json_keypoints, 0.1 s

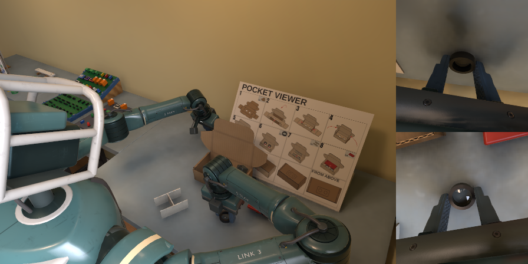R 392 -170 17, 14 0 -99, 3 -100 1, 38. L 713 94 18, 40 -4 -92, 10 100 0, 37. Base. Camera -78 -476 744, 62 51 -60, 59 -80 -7
{"right": {"points": [375.2, -169.1, 135.8, 391.1, -140.8, 16.8, 392.7, -198.3, 17.2]}, "left": {"points": [665.3, 98.8, 127.9, 715.6, 122.5, 17.9, 710.1, 65.9, 17.8]}, "base": [0.0, 0.0, 0.000]}

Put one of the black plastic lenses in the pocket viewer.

{"right": {"points": [375.2, -169.1, 137.8, 391.2, -145.2, 18.8, 392.6, -193.9, 19.1]}, "left": {"points": [665.3, 98.7, 128.9, 715.2, 118.8, 18.8, 710.4, 69.6, 18.8]}}
